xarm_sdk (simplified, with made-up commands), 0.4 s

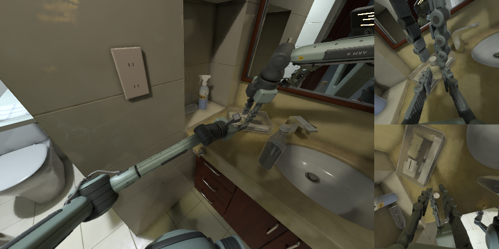R 529 -382 836, 32 -12 -94, -91 25 -34, 31. L 543 -379 788, 37 -91 -19, -91 -32 -27, 23. Camera 153 -21 1116, 78 -20 -59, -25 -97 0
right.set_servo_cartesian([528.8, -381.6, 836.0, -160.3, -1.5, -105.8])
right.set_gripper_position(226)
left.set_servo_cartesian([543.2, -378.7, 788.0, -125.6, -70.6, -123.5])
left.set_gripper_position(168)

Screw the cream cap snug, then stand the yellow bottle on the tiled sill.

right.set_servo_cartesian([527.4, -381.3, 840.5, -160.1, -1.4, -106.0])
right.set_gripper_position(294)
left.set_servo_cartesian([542.8, -378.7, 787.6, -125.7, -70.6, -123.5])
left.set_gripper_position(108)
